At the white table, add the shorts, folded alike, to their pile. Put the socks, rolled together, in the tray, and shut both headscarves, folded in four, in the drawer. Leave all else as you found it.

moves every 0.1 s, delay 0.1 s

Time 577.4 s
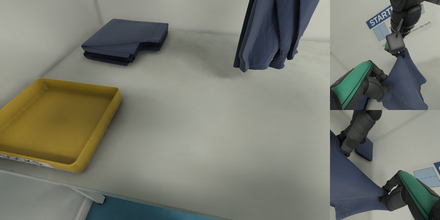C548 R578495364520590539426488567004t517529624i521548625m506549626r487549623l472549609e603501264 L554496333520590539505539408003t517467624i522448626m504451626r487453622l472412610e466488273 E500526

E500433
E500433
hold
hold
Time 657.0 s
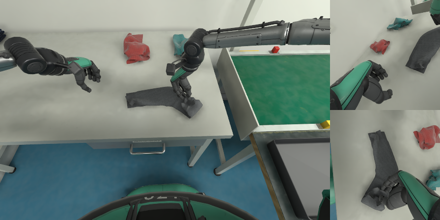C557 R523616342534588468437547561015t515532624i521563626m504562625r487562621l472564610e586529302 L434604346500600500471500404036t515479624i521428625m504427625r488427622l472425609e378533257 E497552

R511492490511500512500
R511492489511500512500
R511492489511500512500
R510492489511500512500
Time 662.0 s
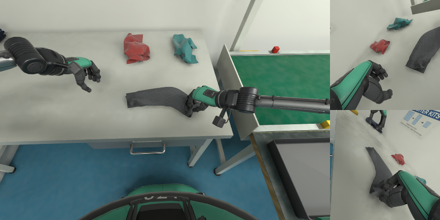C557 R531626336483597516428477565004t515535625i521555626m504554626r487553622l472553610e618544272 L434604346500600500471500404036t515479624i521428625m504427625r488427622l472425609e378533257 E497552

Rt501509498i500495499m500498499l500498500
Rt502522492i499488496m500495497r500496500l500499500
Rt504534485i498483492m501492495
Rt504536482i498481491m501490495
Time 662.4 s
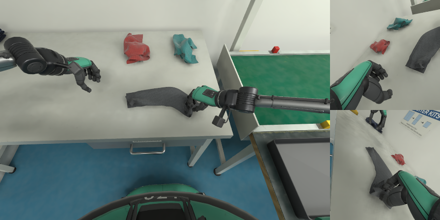C557 R531626337483597516428477565001t515537625i521554626m504553626r487549622l472550609e618544272 L434604346500600500471500404036t515479624i521428625m504427625r488427622l472425609e378533257 E497552

hold
hold
Rt504535483
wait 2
R499500500497500498500i497481491e496491509
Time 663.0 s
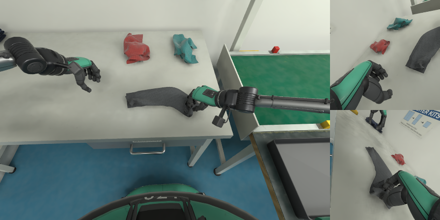C557 R531626337483597516428477565000t516538625i523554626m504553625r487548622l472549609e618544272 L434604346500600500471500404036t515479624i521428625m504427625r488427622l472425609e378533258 E497552

R498497502495499495500
R496492504492499491500i498480491
R495488505490499488500
R494487506489498487500e482473526
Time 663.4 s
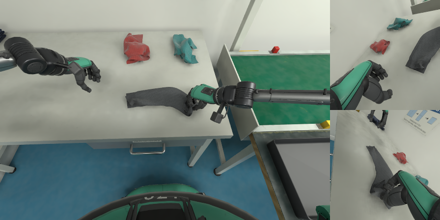C557 R530625337489599510426485566000t514538625i518554626m504553625r487548622l472549609e615539277 L434604346500600500471500404036t515479624i521428625m504427625r488427622l472425609e378533257 E497552

R493489506489498487500e480482524
R492491506489498487500e478487523
R491491506489497487500
R490492507490497487500
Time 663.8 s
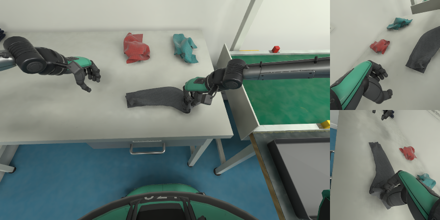C557 R528620339506600495424508564000t514538625i520554626m504553625r487548622l472549609e608530287 L434603346500600500471500404036t515479624i521428625m504427625r488427622l472425609e378532257 E497552

R490492507490497487500
R490495507490498486500
R490498507490498486500
R490500508490497487500
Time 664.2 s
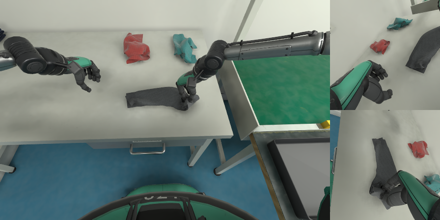C557 R525618341525595481425531559000t515538625i520554626m504553625r487547622l472549609e596527296 L434603346500600500471500404036t515479624i521428625m504427625r488427622l472425609e378532257 E497552

R490501508490497487500
R491502508491497487500
R490504507491498487500
R490507507492498487500
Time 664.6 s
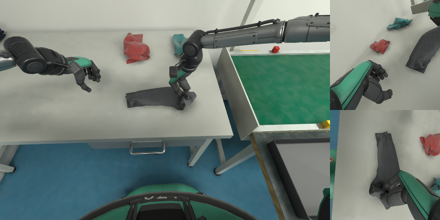C557 R522618343542585470431552550000t515538625i520554626m504553625r487547622l472549609e581528303 L434603346500600500471500404036t515479624i521428625m504427625r488427622l472425609e378532257 E497552

R490510507492498488500
R492510506494498490500
R494508505496499493500
R497504502498499496500
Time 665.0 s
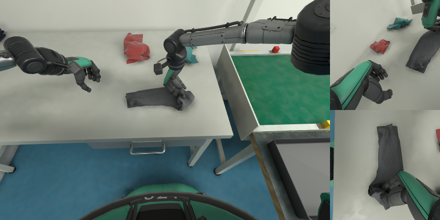C557 R519621346556574462439568541000t515538625i520554626m504553625r487547622l472549609e566533307 L435604346500600500471500404036t515479624i521428625m504427625r488427622l472425609e379532257 E497552

hold
hold
hold
hold
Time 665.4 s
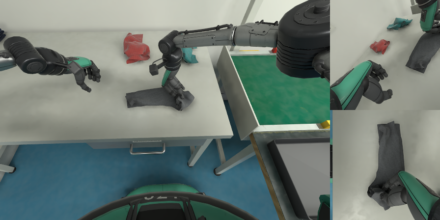C557 R518622346559571461441571539000t515538625i520554626m504553625r487547622l472549609e562535307 L434603346500600500471500404036t515479624i521428625m504427625r488427622l472425609e378532257 E497552

R498501502
R496503503
R495504503
R496504503
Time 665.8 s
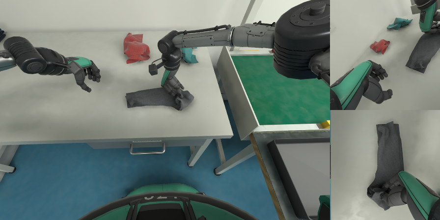C557 R517623347559571461441571540000t515538625i520554626m504553625r487547622l472549609e561535307 L434603346500600500471500404036t515479624i521428625m504427625r488427622l472425609e378532257 E497552

R497502502
Re496498500
hold
hold
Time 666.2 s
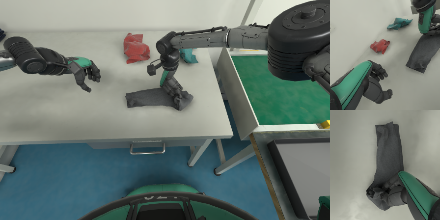C557 R516624348559571461441571540000t515538625i520554626m504553625r487547622l472549609e559537307 L434604346500600500471500404036t515479624i521428625m504427625r488427622l472425609e378533257 E497552

hold
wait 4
Rt504532485i500483493m501492496r500501500l500501500
R500499500t502517493i501493497m500499498r500507500l499506501
Rt500499499i500507500m500507500r500511500l499513501
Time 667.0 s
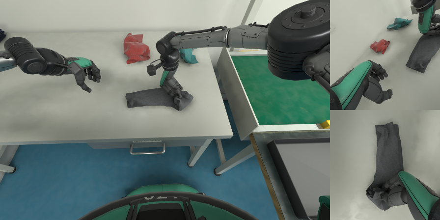C557 R516624348559571461441571540000t515538625i521554626m504553625r487547622l472549609e558536308 L434604346500600500471500404036t515479624i521428625m504427625r488427622l472425609e378533257 E497552

Rt499492500i499512501m500509500r500513500l500512500
Rt500490500i498509499m500509500r501510500
Rt500491500i499505499m500505500l501506499
Rt500497500i499500499m500502500r500503500
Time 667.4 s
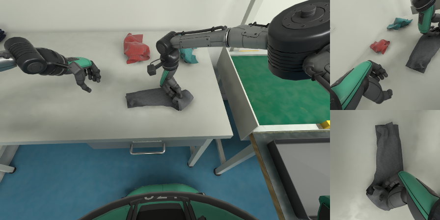C557 R516623348559571461441571540015t515533624i521563626m504562625r487561622l472562609e558536308 L434604346500600500471500404036t515479624i521428625m504427625r488427622l472425609e378533257 E497552

hold
hold
R499499500
hold
R499499501
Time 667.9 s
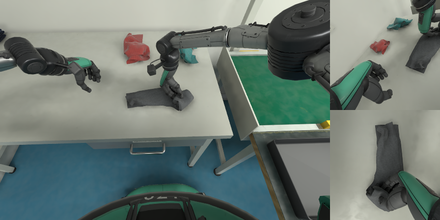C557 R516623348559571461441571540019t515530625i520563625m504564625r487564622l472566609e558536308 L434604346500600500471500404036t515479624i521428625m504427625r488427622l472425609e378533257 E497552

hold
hold
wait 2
R497499502
R493499505
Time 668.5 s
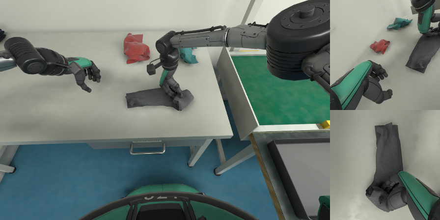C557 R516623348559571461441571540019t515530625i520563625m504564625r487564622l472566609e558536308 L434604346500600500471500404036t515479624i521428625m504427625r488427622l472425609e378533257 E497552

R488498509501500501500
R486495510502500503500
R488488508505498507500
R492483505507497511500
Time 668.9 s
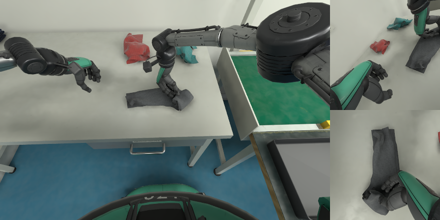C557 R512622351557572461440569540019t515530625i520563625m504564625r487564622l472566609e554538307 L435604346500600500471500404036t515479624i521428625m504427625r488427622l472425609e379533257 E497552

R500482501509498514500
R506485496509499515500
R511487492509499515500e548483494
R512489490508500514500
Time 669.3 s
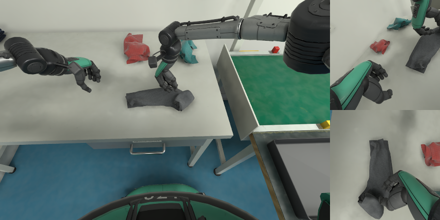C557 R510617353545585472428553545019t515530625i520563625m504564625r487564622l472566609e567532307 L434604346500600500471500404036t515479624i521428625m504427625r488427622l472425609e378533257 E497552

R513490489508500514500
R514491490508500515500
R514490490508500515500
R514491489508501514500
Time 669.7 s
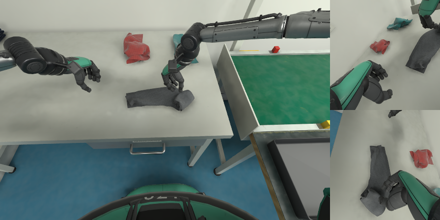C557 R514612349527595484419532550019t515530625i520563625m504564625r487564622l472566609e585527302 L435604346500600500471500404036t515479624i521428625m504427625r488427622l472425609e379533257 E497552

R514491489508500514500
R514492490508500514500
R511493492507500512500
R508495494505500509500e519500484
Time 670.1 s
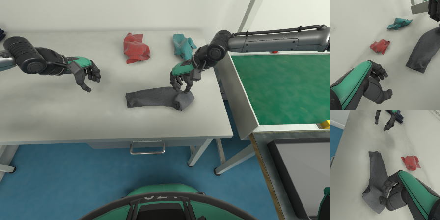C557 R519609345508600495416509553019t515530625i520563625m504564625r487564622l472566609e601528293 L434604346500600500471500404036t515479624i521428625m504427625r488427622l472425609e378533257 E497552

R504497497e509499492
hold
R500500500500500500500
R500500500
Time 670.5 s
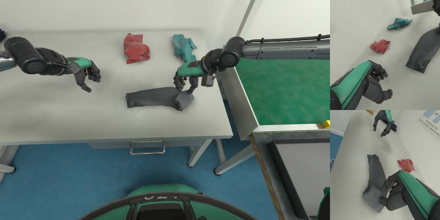C557 R521608344500600500415500553019t515530625i520563625m504564625r487564622l472566609e606528288 L434604346500600500471500404036t515479624i521428625m504427625r488427622l472425609e378533257 E497552

hold
hold
R501503500502502502500t500495500i501506500m500505500r500506500l500506500
R503506500503504504500t500490500i501510500m500510500r500509500l500510500
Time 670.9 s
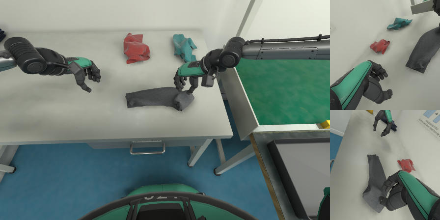C557 R521608344500600500415500553019t515530625i520563625m504564625r487564622l472566609e606528288 L434604346500600500471500404036t515479624i521428625m504427625r488427622l472425609e378533257 E497552

R506510498505507508500t500491500r500509500
R507512498507509510500i500505500m500505500
R507513497508510511500
R506513497508509511500
